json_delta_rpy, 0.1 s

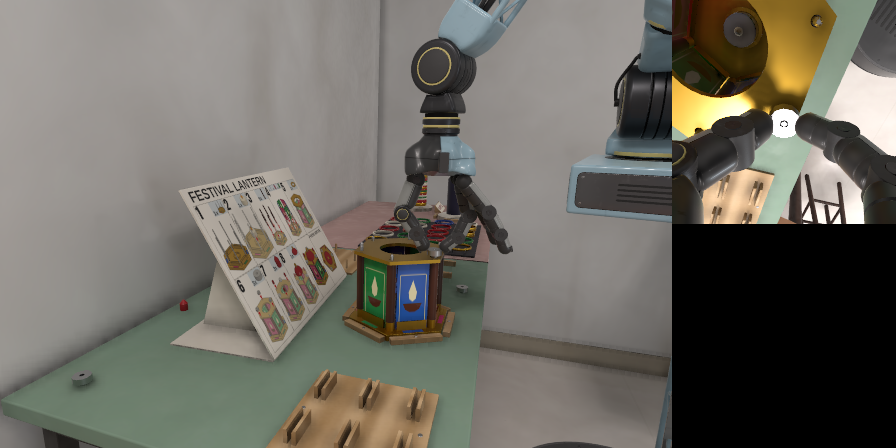R 356 336 171, 0 0 -100, -88 -47 0, 15, tips 0 -20 175, 30 107 169, 0 18 177, -30 108 169. Camera 88 1027 357, 55 -81 -21, -82 -57 0

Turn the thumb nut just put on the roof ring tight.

{"arm": {"position": {"x": 0.0, "y": -0.1, "z": -0.6}, "grip": 0.00, "middle": {"middle_x": 0.0, "middle_y": 1.5, "middle_z": 0.5}}}
